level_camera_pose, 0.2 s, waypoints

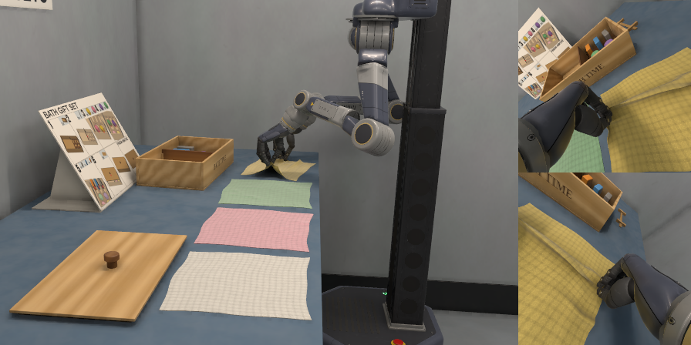R 94 460 1962, -4 100 -5, -97 -2 24, 0, tips 16 36 123, 21 47 125, 4 46 125, -13 47 121, -28 49 110. L 42 424 1759, -2 100 5, 99 3 -17, 0, tips 14 -37 122, 20 -45 124, 4 -50 124, -12 -47 122, -27 -49 109. Base. Camera 475, 0 26 97, 100 -2 0
R524615741496600495403498524000t500500500i500500500m500500500r500500500l500500500 L510606690498600505599503483000t500500500i500500500m500500500r500500500l500500500 B500500500

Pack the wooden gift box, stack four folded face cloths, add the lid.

R523614741t503531485i497481490m501492495 Lt503480492i499513494m501505498
